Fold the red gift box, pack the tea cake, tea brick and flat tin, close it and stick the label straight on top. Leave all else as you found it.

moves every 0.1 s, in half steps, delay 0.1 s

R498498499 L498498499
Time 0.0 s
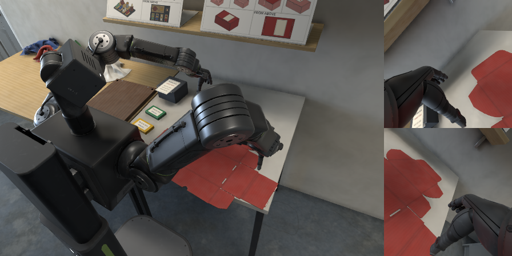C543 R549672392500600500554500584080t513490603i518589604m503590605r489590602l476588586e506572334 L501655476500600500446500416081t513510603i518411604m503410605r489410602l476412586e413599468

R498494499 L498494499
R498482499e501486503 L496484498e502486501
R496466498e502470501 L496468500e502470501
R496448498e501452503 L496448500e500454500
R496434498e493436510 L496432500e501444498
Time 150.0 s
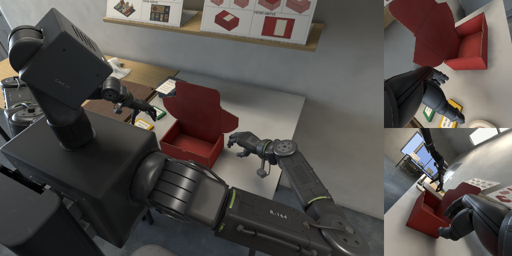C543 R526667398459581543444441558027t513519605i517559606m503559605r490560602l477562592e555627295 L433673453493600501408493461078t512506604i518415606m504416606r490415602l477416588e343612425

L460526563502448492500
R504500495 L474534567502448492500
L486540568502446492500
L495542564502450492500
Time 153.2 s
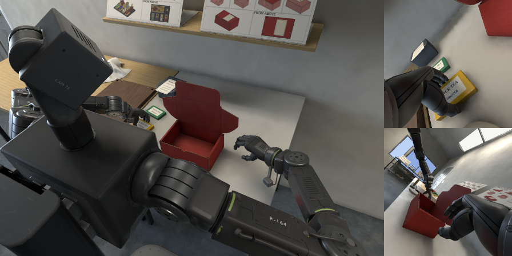C543 R528667396457577547449436557027t513519605i517559606m503559605r490560602l477562592e554628293 L426698471500600500439500421051t513492605i518428605m504428605r489428602l477425592e348623426

L498490499
L498478499t500479497i500513499e497484503
L498452499
L498434499
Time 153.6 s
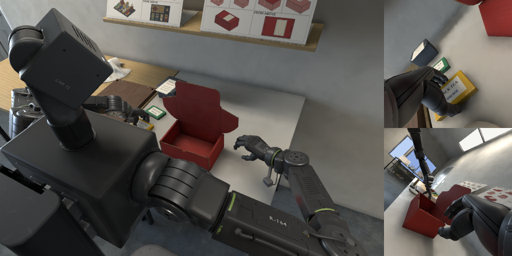C543 R528667396457577547449436557027t513519605i517559606m503559605r490560602l477562592e554628293 L426697471500600500439500421051t514492605i517429605m503429605r489429602l477425592e348622426

L499440497
hold
hold
hold
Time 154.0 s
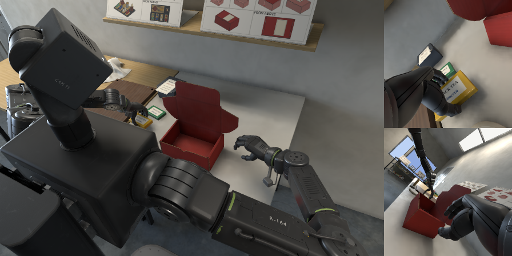C543 R528667396457577547449436557027t513519605i517559606m503559605r490560602l477562592e554628293 L426689471500600500439500421051t514492605i518429605m503429605r489429602l477425592e346619426

hold
hold
L499458497501516498500
L499420493501530498500
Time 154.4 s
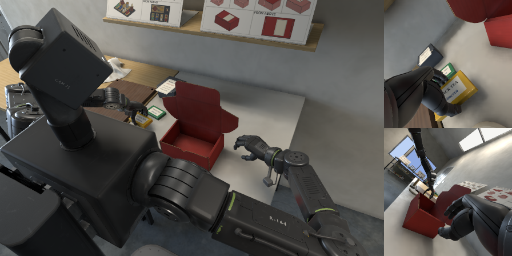C543 R528667396457577547449436557027t513519605i517559606m503559605r490560602l477562592e554628293 L426688471500600500438500422051t514492605i518429605m503429605r489429602l477425592e346618425

L500400471501544498500
L504406443500550500500
L520436414500552500500t499478497i500512499m500508499r501503500
L538464399498552499500
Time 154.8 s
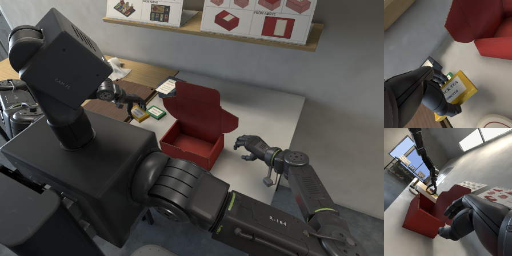C543 R528667396457577547449436557027t513519605i517559606m503559605r490560602l477562592e554628293 L427674465500600501421500439051t513492605i518429605m503429605r489429602l477425592e341612423

L563484397498552499500
L580494403498554499500
L596498410498554499500e557512544
L604498418500554500500
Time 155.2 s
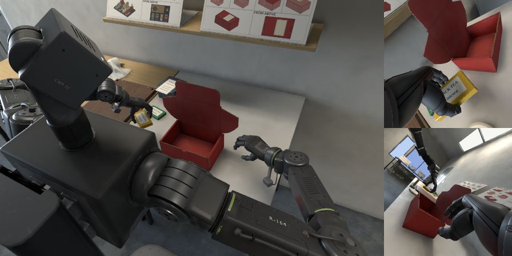C543 R528667396457577547448436557027t513519605i517559606m503559605r490560602l477562592e554628293 L436672452500600500409500460051t513492605i518429605m503429605r490428602l477425592e342613424

L610498428500552500500
L614498434500552500500
L617498442500552500500
L618498444498552499500
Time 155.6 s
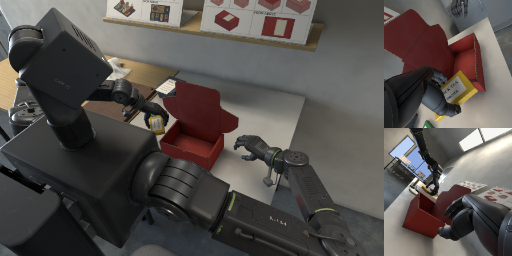C543 R528667396457577547448436557027t513519605i517559606m503559605r490560602l477562592e554628293 L455672440500600500401500490051t513492605i518429605m503429605r490428602l477425592e359616434

L619498447498552499500
L620496450499552497500
L622496450501552498500e633510526
L622496450501552498500e637510517
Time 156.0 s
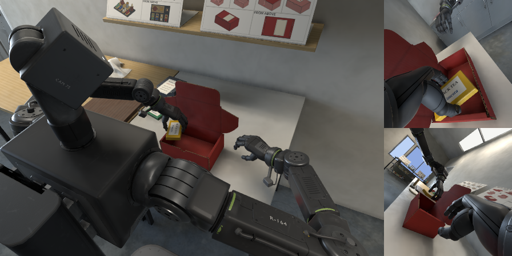C543 R528667396457577547448436557027t513519605i517559606m503559605r490560602l477562592e554628293 L474672433500600499402500518051t513492605i518429605m503429605r490428602l477425592e378619440

L622498450501550498500e640510507
L614504453501548498500e634516496
L585538464501536498500e601530487
L548580478e564548481
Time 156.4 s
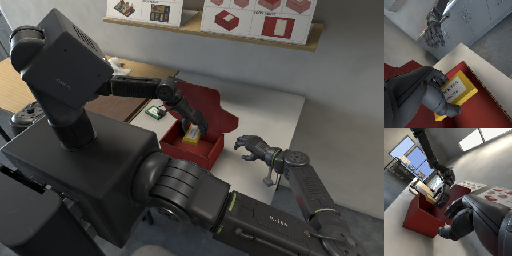C543 R528667396457577547449436557027t513519605i517559606m503559605r490560602l477562592e554628293 L492674426499600499409500542051t513492605i518429605m503429605r490428602l477425592e398621441

L518616490e535562476
L502628496e516566474
L496608498e511556476
L494576499e508540484
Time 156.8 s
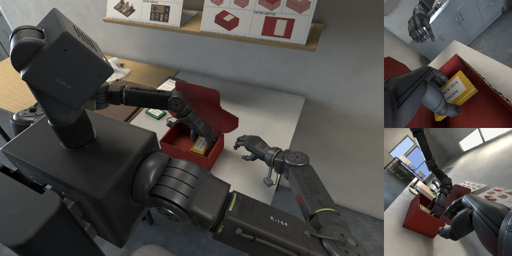C543 R528667396457577547448436557027t513519605i517559606m503559605r490560602l477562592e554628293 L495691425500600499411500546051t513492605i518429605m503429605r490428602l477425592e403630437

L494546499e501524489
L496528500t500484498i500509499m501506499r500502500e503512495
Lt500494500i500503500m500502500r500501500e502508496
Lt500501500i500499500m500499500r500499500
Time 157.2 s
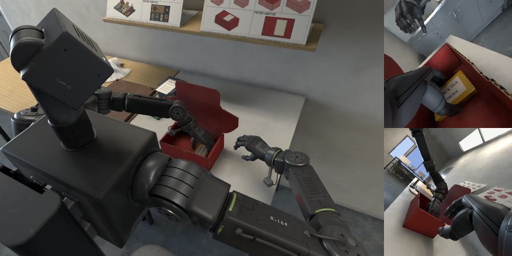C543 R528667396457577547449436557027t513519605i517559606m503559605r490560602l477562592e554628293 L495697425500600500411500546051t513493605i518429605m504429605r490428602l477425592e404633436

Lt500501500i500498500r500498500l500499499
Lt500501500i500498500m500498500r500497500l500498499
Lt500502500i500497500m500497500r500497500l500496499
Lt500505500i500495500m500494500r500494500l500496499
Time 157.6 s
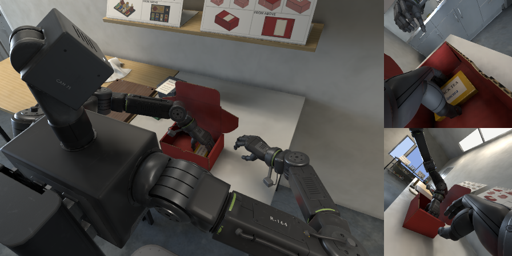C543 R528667396457577547449436557027t513519605i517559606m503559605r490560602l477562592e554628293 L495697425500600500411500546056t513495605i518426605m504427605r490426602l477423591e404633436

Lt500506500i500494500m500493500r500494500l500496499
hold
hold
L498500499m500498500
Lm500498500
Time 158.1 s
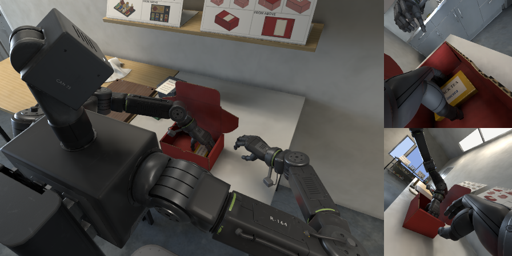C543 R528667396457577547449436557027t513519605i517559606m503559605r490560602l477562592e554628293 L495697425500600500411500546068t513501605i518421605m504420605r490420602l477420590e404633436

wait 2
L496478498
L496454498
L498432499
L496422500500498500500t500503500i500496500m500495500r500497500l500496498
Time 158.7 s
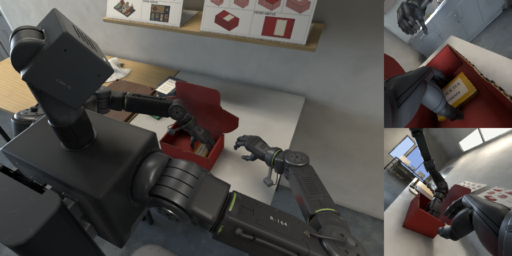C543 R528667396457577547449436557027t513519605i517559606m503559605r490560602l477562592e554628293 L495692425500600500411500546069t513501605i518421605m503419605r490420602l477420590e403631437

L491406500500488500500t500505500i500495500r500495500l500495498
L480392506500474500500t500504500m500497500e465438524
L447406520500464500500e430440523
L413432531498458499500e398450517
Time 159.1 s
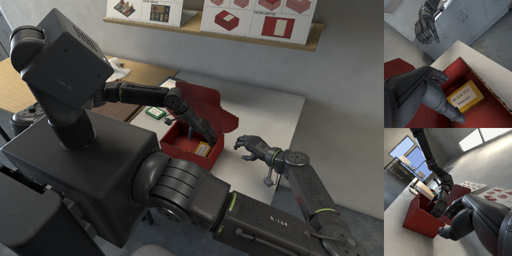C543 R528667396457577547449436557027t513519605i517559606m503559605r490560602l477562592e554628293 L492678426500600500407500536078t513506605i518416605m503415605r490415602l477416588e398623440

L384462541498456499500
L371482546498456499500
L366492548500456500500
L363498549499456502500
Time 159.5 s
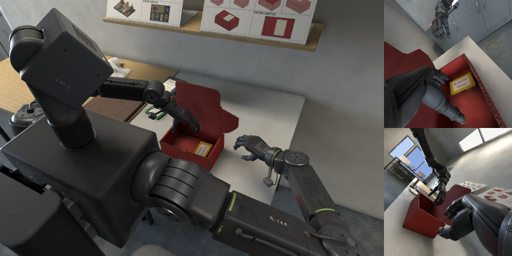C543 R528667396457577547449436557027t513519605i517559606m503559605r490560602l477562592e554628293 L474673433501600500401501514078t513506605i518416605m503415605r490415602l477415588e377619440

L365500550499456502500
L364500552499456502500
L366500557499456502500
L368502562499456502500
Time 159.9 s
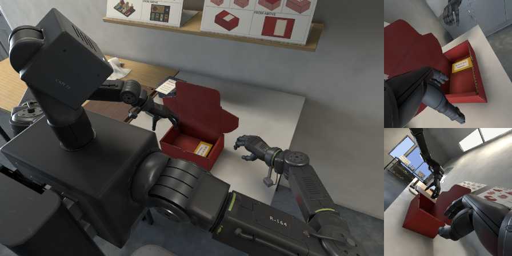C543 R528667396457577547449436557027t513519605i517559606m503559605r490560602l477562592e554628293 L454673441501600500400501490078t513506605i518416605m503415605r490415602l477415588e357616433

L373502571499456502500
L380502579500456500500
L399506595500456500500e445478462
L424510608502456501500e473486481
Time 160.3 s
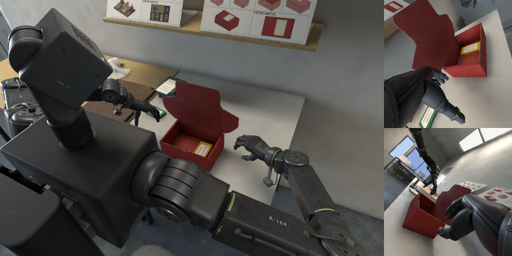C543 R528667396457577547449436557027t513519605i517559606m503559605r490560602l477562592e554628293 L435673452501600499405501467078t513506605i518416605m503415605r490415602l477415588e343613425

L464518622502456501500e513498510
L501524628501454503500
L528530630500454500500
L545532631502454501500
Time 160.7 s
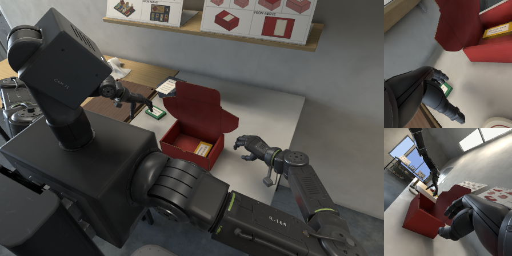C543 R528667396457577547448436557027t513519605i517559606m503559605r490560602l477562592e554628293 L432677471500600499416500446078t513506605i518416605m503415605r490415602l477415588e347613428

L553532630502456501500
L551530623502458501500
L540522589502468501500
L525512551
